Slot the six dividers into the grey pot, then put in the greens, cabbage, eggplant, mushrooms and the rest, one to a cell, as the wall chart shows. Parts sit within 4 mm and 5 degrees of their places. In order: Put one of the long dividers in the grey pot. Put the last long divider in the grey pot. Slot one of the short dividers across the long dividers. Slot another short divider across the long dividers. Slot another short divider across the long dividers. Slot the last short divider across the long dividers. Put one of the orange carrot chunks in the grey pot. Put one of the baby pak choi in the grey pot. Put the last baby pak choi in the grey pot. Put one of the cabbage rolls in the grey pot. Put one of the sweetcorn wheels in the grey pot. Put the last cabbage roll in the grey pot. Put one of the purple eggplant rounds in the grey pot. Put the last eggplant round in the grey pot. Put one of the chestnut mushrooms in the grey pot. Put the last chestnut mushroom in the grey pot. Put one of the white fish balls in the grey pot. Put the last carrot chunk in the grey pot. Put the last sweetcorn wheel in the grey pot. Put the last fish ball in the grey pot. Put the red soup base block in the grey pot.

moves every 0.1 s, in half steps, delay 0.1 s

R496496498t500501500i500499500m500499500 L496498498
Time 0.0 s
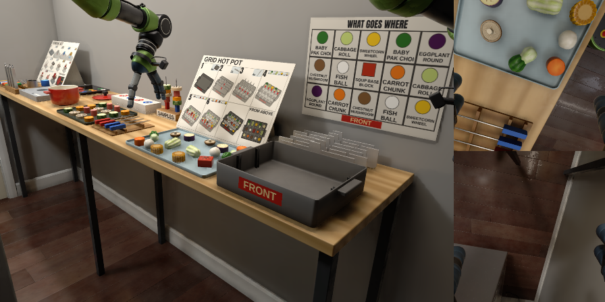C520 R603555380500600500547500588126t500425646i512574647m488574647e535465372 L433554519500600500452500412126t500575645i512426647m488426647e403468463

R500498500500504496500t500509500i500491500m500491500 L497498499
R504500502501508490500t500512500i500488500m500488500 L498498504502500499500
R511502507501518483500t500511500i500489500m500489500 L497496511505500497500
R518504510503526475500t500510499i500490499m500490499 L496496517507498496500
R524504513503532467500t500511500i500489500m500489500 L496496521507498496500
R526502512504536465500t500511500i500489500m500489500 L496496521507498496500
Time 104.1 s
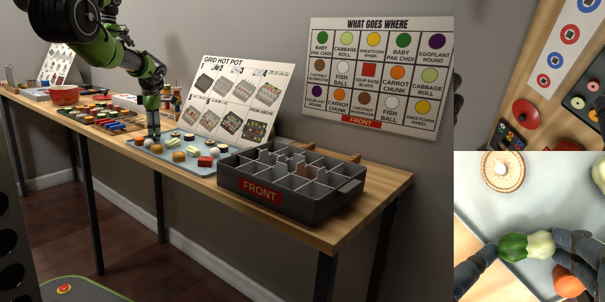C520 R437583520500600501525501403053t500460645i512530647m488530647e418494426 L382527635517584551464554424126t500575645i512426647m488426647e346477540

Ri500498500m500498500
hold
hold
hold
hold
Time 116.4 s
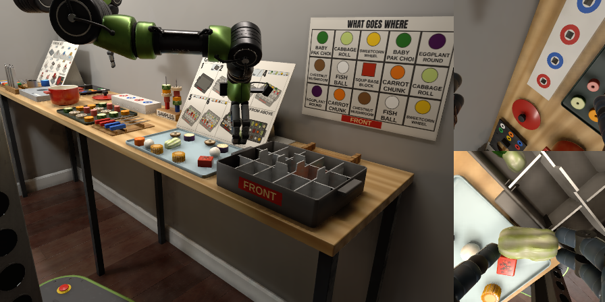C520 R506563454500600500510500400054t500463645i512534647m488534646e422495436 L383527635517584551464554424126t500575645i512426647m488426647e346477540

R598498414500552500500
R603498408499552498500
R609498402499550498500
R611498401499548498500
R612498400499544498500
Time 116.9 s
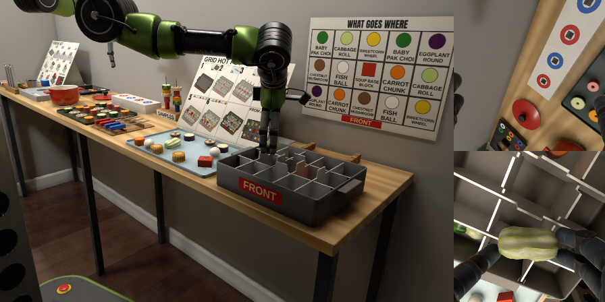C520 R526563438500600500475500403054t500463645i512534647m488534646e436494434 L383527635517584551464554424126t500575645i512426647m488426647e346477540

R612498400499544498500
R612496400499542498500
R607500404499540498500
R582516424499530498500
R552534451499520498500
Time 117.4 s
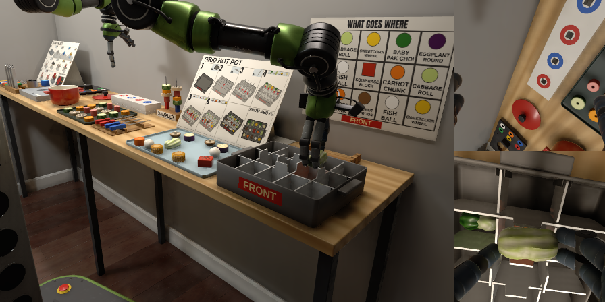C520 R549564418500600500448500415054t500463645i512534647m488534646e457487426 L383527634517584552464554424126t500575645i512426647m488426647e346477540

R523532476
R508520490
R501506497499502498500
hold
hold
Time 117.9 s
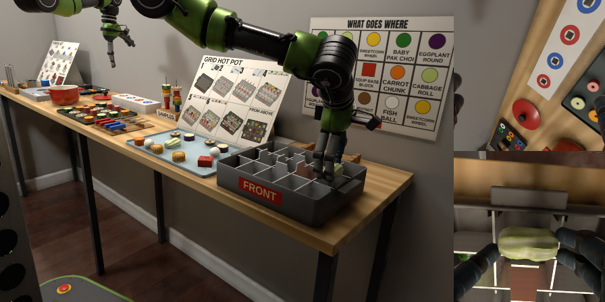C520 R554568414500600500443500418054t500463645i512534647m488534646e466482422 L383527635517584552464554424126t500575645i512426647m488426647e346477540

R497498499
R497502499
R496510498
R496514498t500501500i500498500
R498510497t500501500i500499500
Rt500498500i500502500m500502500
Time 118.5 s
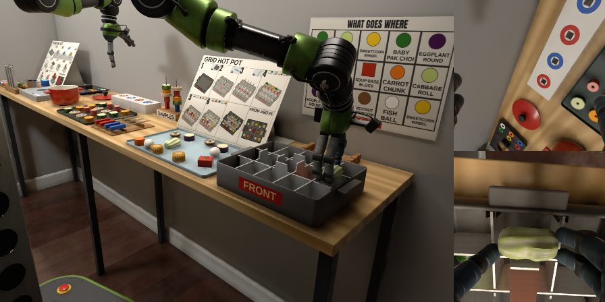C520 R554570414500600500442500418054t500463645i512534647m488534646e467482422 L383527634517584552464554424126t500575645i512426647m488426647e346477540

Rt500497500i500503500m500503500
Rt500496500i500503500m500504500
Rt500499500i500504500m500504500
hold
hold
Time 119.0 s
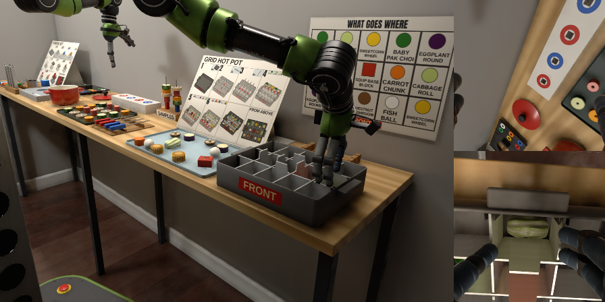C520 R554571413500600500442500418061t500459645i512537647m488537646e467481422 L383527634517584552464554424126t500575645i512426647m488426647e346477540

hold
hold
R490470504
R479444511t500504500i500496499m500496500
R448440534500498500500t500505500i500495499m500495500
R415456557t500505500i500495500
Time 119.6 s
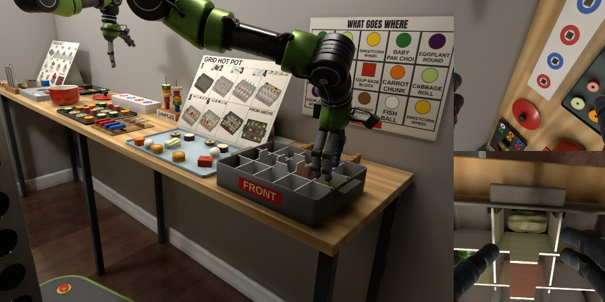C520 R553566414501600500442500418059t500462645i512538647m488537646e464483423 L383527634517584552464554424126t500575645i512426647m488426647e346477540

R389478575500496500500t500505500i500495500m500495500
R377490583500496500500i500498500m500498500
R374496585500496500500t500502500i500497500m500498500
R374500585501496502500t500503500m500498500
R374500585501494502500t500501500m500499500
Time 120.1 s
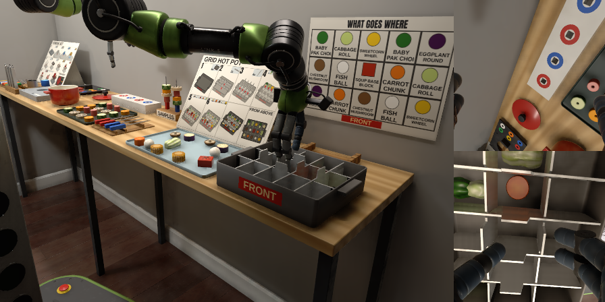C520 R532562429501600499444500417048t500467646i512532647m488533646e441493431 L383527635517584551464554424126t500575645i512426647m488426647e346477540

R375500584501494502500t500499500
R376498585499490503500t500499500
R376498585500486504500
R375498586500480507500
R375500584499476510500
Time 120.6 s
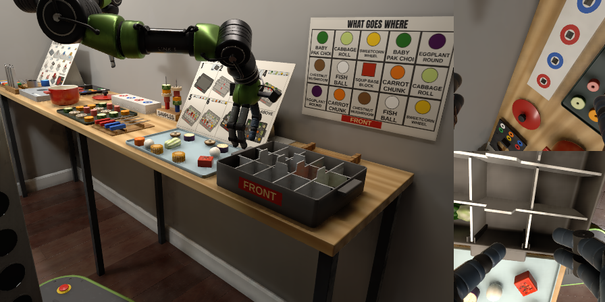C520 R508562446499600499450499414047t500467646i512531647m488532646e416495436 L383527635517584552464554424126t500575645i512426647m488426647e346477540

R375500584497468511500
R379500582498462513500
R382500579498458515500
R386500577497454518500
R390500577497452518500
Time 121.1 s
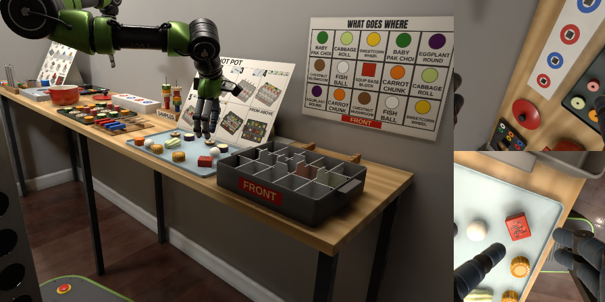C520 R483562463492600495471493404047t500467646i512531647m488532646e400492432 L383527635517584551464554424126t500575645i512426647m488426647e346477540

R390504577499452517500
R388514578502456511500
R384526578506462501500
R402530565509474495500
R434522541
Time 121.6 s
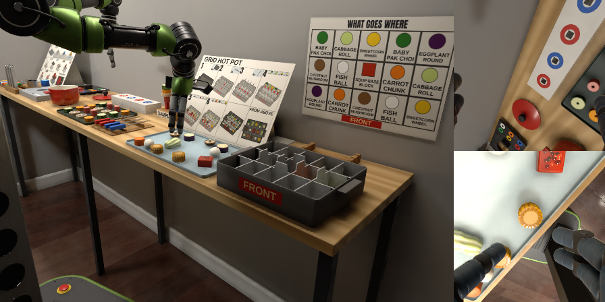C520 R461565478487599491501491400047t500467646i512531647m488532646e397491422 L383527635517584551464554424126t500575645i512426647m488426647e346477540

R468512517505494497500
R490504506
hold
hold
hold
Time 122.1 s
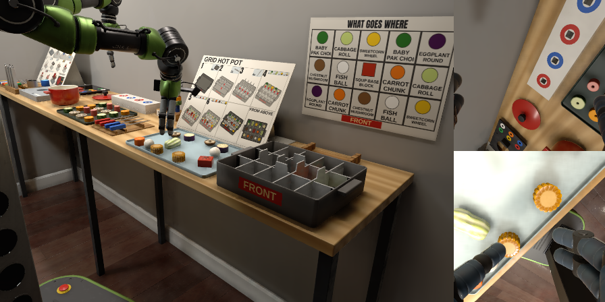C520 R456567482490599493505493400047t500467646i512531647m488532646e396490417 L383527635517584551464554424126t500575645i512426647m488426647e346477540

hold
R496502500499488503500
R492504502500476504500
R490506506502464503500
R486508508506456499500
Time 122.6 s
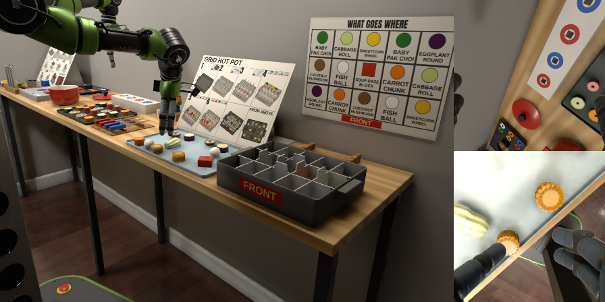C520 R455567482489599492513493401047t500467646i512531647m488532646e397490417 L382527635517584551464554424126t500575645i512426647m488426647e346477540

R485508509509450495500
R482510509509448495500
R482508509509448495500
R483510510508448498500
R483508510506448499500
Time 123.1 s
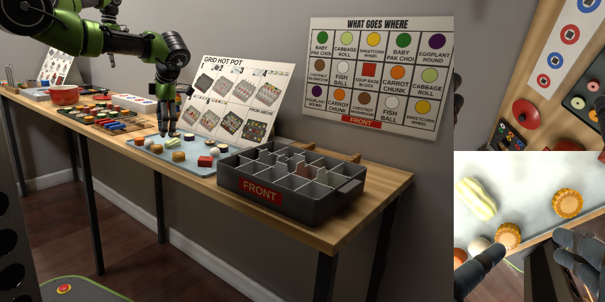C520 R452569485494600494545497410047t500467646i512531647m488532646e399491418 L382527635517584551464554424126t500575645i512426647m488426647e346477540

R483510510506448499500
R483510510506448499500
R483510510506448499500
R483510510506448499500
R483508510506446499500
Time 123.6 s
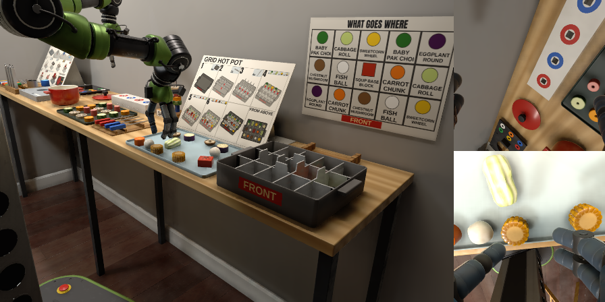C520 R449571487498600497573499432047t500467646i512531647m488532646e403492419 L383527635517584551464554424126t500575645i512426647m488426647e346477540

R483508510506448499500
R482508509504450500500
R485508507504456500500
R487506506503464498500
R492504502502476499500
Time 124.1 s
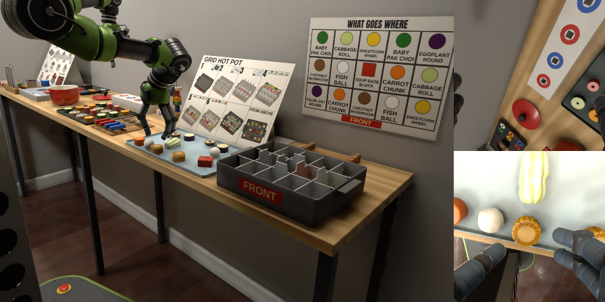C520 R446573489499600500592501460047t500467646i512531647m488532646e407493420 L383527635517584551464554424126t500575645i512426647m488426647e346477540

hold
hold
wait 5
R502500499
hold
hold
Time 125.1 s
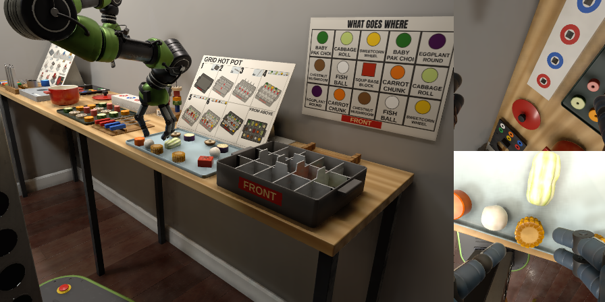C520 R445574490500600500595500467047t500467646i512531647m488532646e408493421 L383527635517584551464554424126t500575645i512426647m488426647e346477540

R499500498
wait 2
R498518497
R496538498
R496552498
R499550498t500504500i500496500m500496500
R499538498t500505500i500495500m500495500
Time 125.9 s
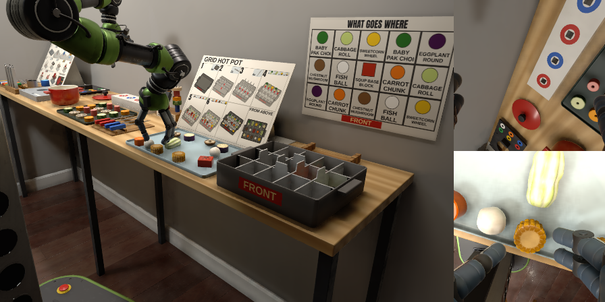C520 R445578490500600500594500467047t500467646i512531647m488532646e409493422 L382527635517584551464554424126t500575645i512426647m488426647e346477540

R499524498t500505500i500495500
R499512498t500505500i500495500m500495500
Rt500505500i500495500m500496500
Rt500505500i500495500m500496500
Rt500501500i500495500m500496500
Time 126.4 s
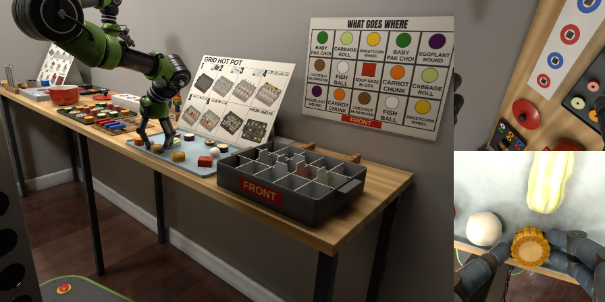C520 R445584490500600500595500467034t500474646i512525647m488525646e410493423 L383527635517584551464554424126t500575645i512426647m488426647e346477540

Ri500501500m500499500
Rt500504499i500497499m500498500
R499484498t500508498i500495499m500497499
R499454498t500508498m500496499
R512426485500504500500t500508498i500494499m500495499
R534410463500512500500t500507498i500494498
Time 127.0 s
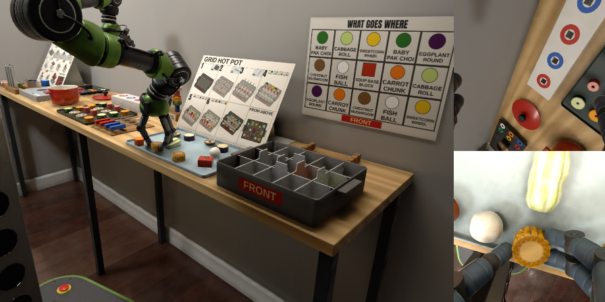C520 R445580490500600500594500467031t500476645i512524647m488524647e410493423 L383527635517584551464554424126t500575645i512426647m488426647e346477540

R558408441500522500500
R576414425500530500500
R581432422500538500500
R577456427500544500500
R568478435498550501500
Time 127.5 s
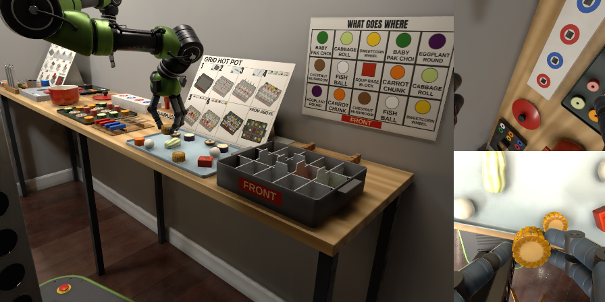C520 R457564478500600501587501452030t500477645i512523647m488524647e402492423 L382527635517584551464554424126t500575645i512426647m488426647e346477540

R559492440497552499500
R557498444497552499500
R555500445499552498500
R555500445499552498500
R555500445499552498500
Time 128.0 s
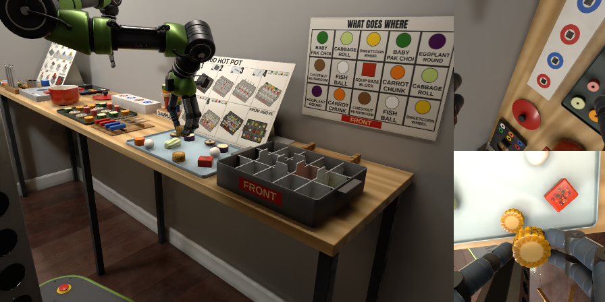C520 R469562467499600501566501424030t500477645i512523647m488524647e399492429 L383527635517584551464554424126t500575645i512426647m488426647e346477540

R555498445499552498500
R556498447499554498500
R556498447499554498500
R556500447500552500500
R557500444500552500500
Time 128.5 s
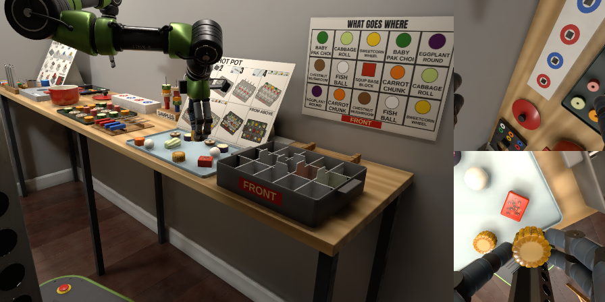C520 R481562457500600501534501406030t500477645i512523647m488524647e401493434 L383527635517584551464554424126t500575645i512426647m488426647e346477540

R559500440500552500500
R566498436497552499500
R574498429497552499500
R583498421497552499500
R589500412499552498500
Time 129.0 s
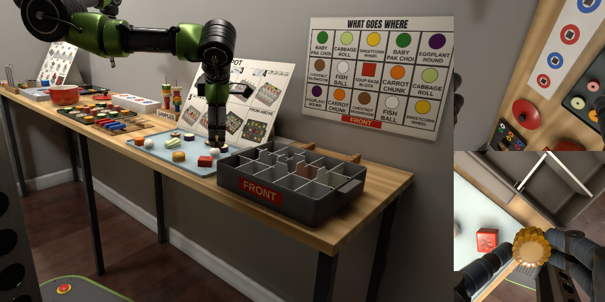C520 R493562445500600500499500400030t500477645i512523647m488524647e408494437 L383527635517584551464554424126t500575645i512426647m488426647e346477540

R597498405499552498500
R604498401499550498500
R609498398499548498500
R609498395500548500500
R609498395499546498500
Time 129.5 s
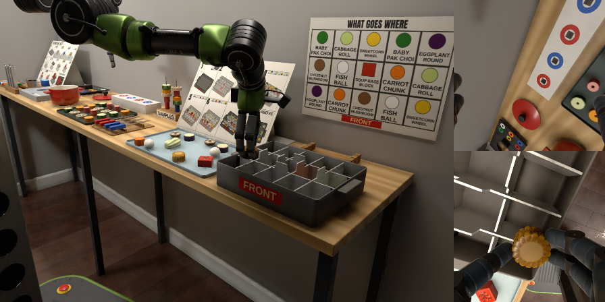C520 R514562426500600501465501406030t500477645i512523647m488524647e424495435 L383527635517584551464554424126t500575645i512426647m488426647e346477540

R609498395499546498500
R609498395499546498500
R609498395499546498500
R593508410499540498500
R563528435497528499500
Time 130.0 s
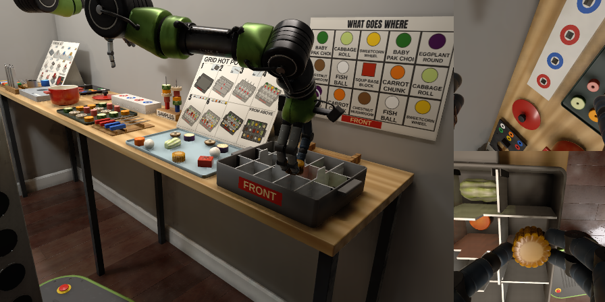C520 R536563406500600501438501422030t500477645i512523647m488524647e444491426 L383527634517584551464554424126t500575645i512426647m488426647e346477540

R535536465497516499500t500506498m500494498
hold
R501512494
hold
hold
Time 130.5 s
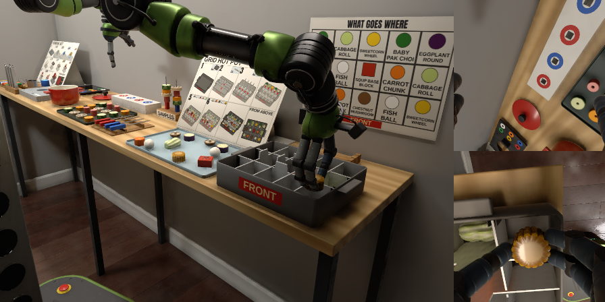C520 R542568400500600500430500428030t500476645i512523647m488524646e454487421 L383527634517584552464554424126t500575645i512426647m488426647e346477540

hold
hold
hold
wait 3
R499506503
R499514503
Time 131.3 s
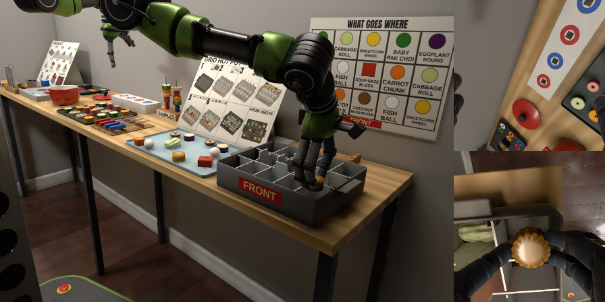C520 R542568400500600499430500428030t500476645i512523646m488524646e454488421 L383527634517584552464554424126t500575645i512426647m488426647e346477540

R499520503
R498518501t500505499i500496499m500496499
R498512501t500502500i500499500m500499500
Rt500499500i500501500m500501500
Rt500498500i500502500m500502500
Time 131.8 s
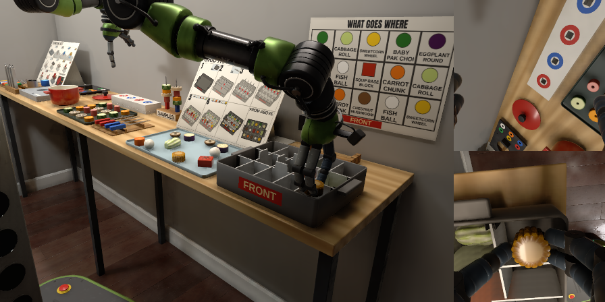C520 R542571400500600499430500428031t500476645i512523647m488524646e455487420 L383527634517584552464554424126t500575645i512426647m488426647e346477540

Rt500497500i500503500m500503500
hold
Rt500498500i500502500m500501500
hold
Rt500499500
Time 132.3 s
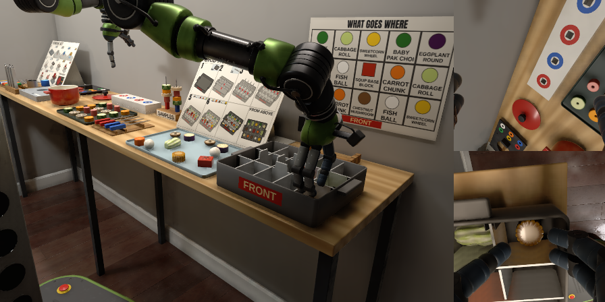C520 R542571400500600499431500428038t500472646i512527647m488527647e455487420 L383527634517584552464554424126t500575645i512426647m488426647e346477540

Rm500501500
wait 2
R497478499
R497460499
R497446499
R497448499
R497462499
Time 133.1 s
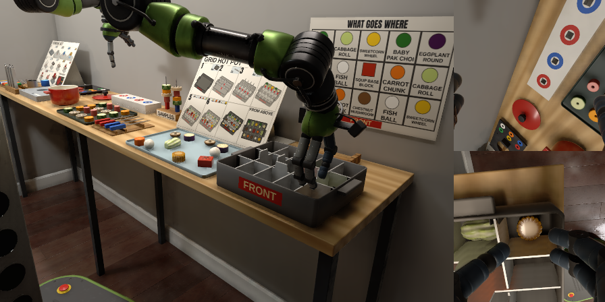C520 R542565400500600499431500428039t500472646i512527647m488528647e453488421 L383527634517584552464554424126t500575645i512426647m488426647e346477540

R497478499
hold
hold
hold
B499501500
B493507500
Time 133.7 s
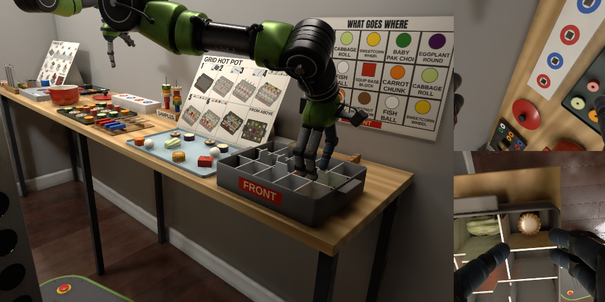C520 R542562400500600499431500428039t500472646i512527647m488528647e453488422 L383527634517584552464554424126t500575645i512426647m488426647e346477540

B483518500
B473528501
B469533501
B472530501
B481520500
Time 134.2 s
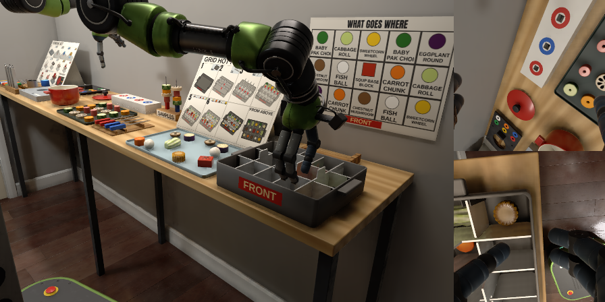C520 R530563397500600499431500428039t500472646i512527647m488528647e439489418 L370527631516584551464554424126t500575645i512426647m488426647e332477536

hold
hold
hold
hold
hold
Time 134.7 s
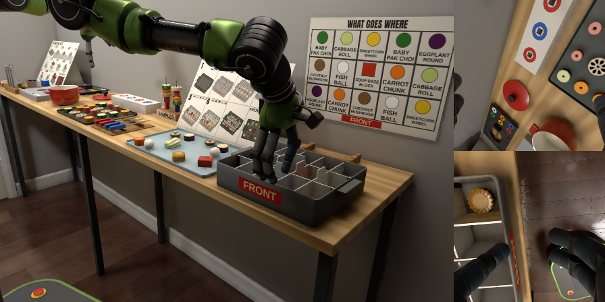C520 R523563395500600499431500428039t500472646i512527647m488528647e433488416 L363527629517584552464554424126t500575645i512426647m488426647e326476535

hold
hold
hold
hold
hold
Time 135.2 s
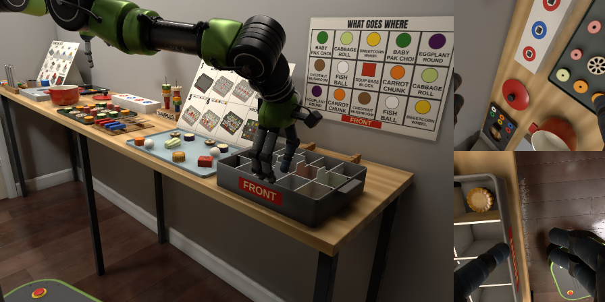C520 R521562395501600500431500428039t500472646i512527647m488528647e433488416 L361527629517584552464554424126t500575645i512426647m488426647e325477534

hold
hold
hold
R478494525t500497500i500502500m500502500
R462496554t500489500i500511500m500510500
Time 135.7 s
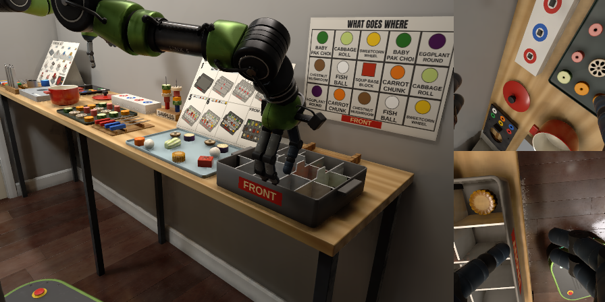C520 R523562395500600499431500428039t500472646i512527647m488528647e432488417 L363527629517584552464554424126t500575645i512426647m488426647e326477534

R443498587500498500500t500484500i500516500m500516500
R431498606i500514500
R422498618
R418498623502498499500
R417498624
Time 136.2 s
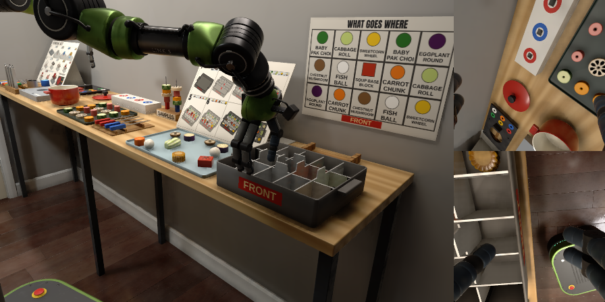C520 R513562411500600499431500427069t500456646i512542647m488543647e419493424 L363527629517584552464554424126t500575645i512426647m488426647e326477534

R417498624503496501500t500499500
R418498623503496501500
R418498623503494501500
R418500623502492499500
R417500624502490499500
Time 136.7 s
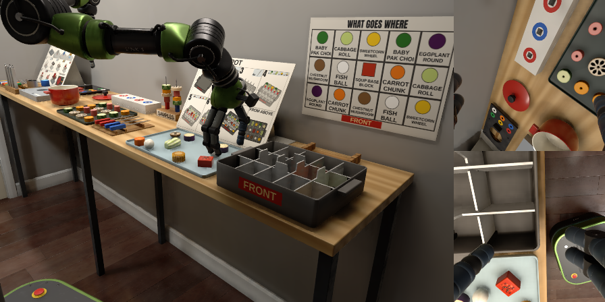C520 R497562435500600500433500426072t500455646i512543647m488544647e400495431 L363527629517584552464554424126t500575645i512426647m488426647e326477534

R418500623502488499500 L499498498
R418498623503486501500
R418498623503482501500
R418500623503480501500
R418502623503478501500
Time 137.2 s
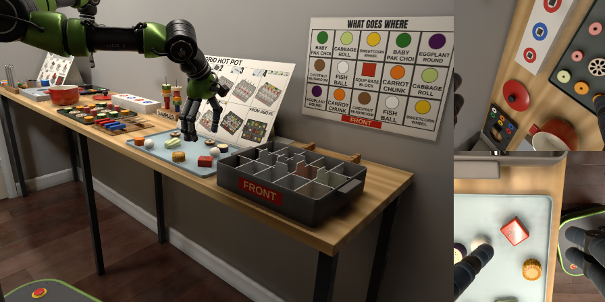C520 R480562463501600500440500420072t500455646i512543647m488544647e386493426 L363527629517584552464554424126t500575645i512426647m488426647e326477534

R418504623502478499500
R420516622501480502500
R421528619501482502500
R424544617501486502500
R429554609
